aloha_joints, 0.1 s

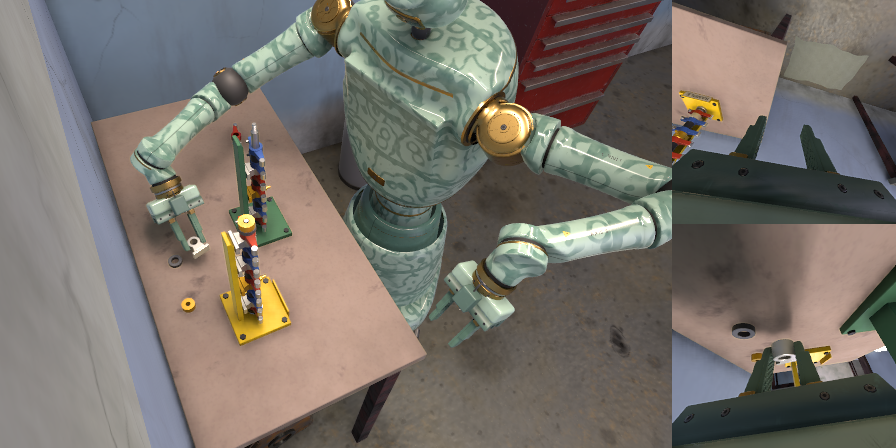R joints 60 31 -45 71 113 -87 -40, 605 -145 49, 7 67 -74, -100 9 0, 28. L joints 62 107 -53 136 103 -65 42, 405 400 206, 42 -9 -90, 21 98 0, 48. Torso joints 225. Base. Camera 869 511 1018, -46 -40 -80, -74 67 8
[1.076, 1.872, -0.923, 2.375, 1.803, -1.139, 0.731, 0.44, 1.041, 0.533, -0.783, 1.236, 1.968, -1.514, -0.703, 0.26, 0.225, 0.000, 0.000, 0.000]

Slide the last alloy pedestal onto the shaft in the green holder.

[1.076, 1.872, -0.923, 2.376, 1.802, -1.139, 0.732, 0.44, 1.069, 0.626, -0.786, 1.430, 1.955, -1.500, -0.485, 0.01, 0.225, 0.000, 0.000, 0.000]
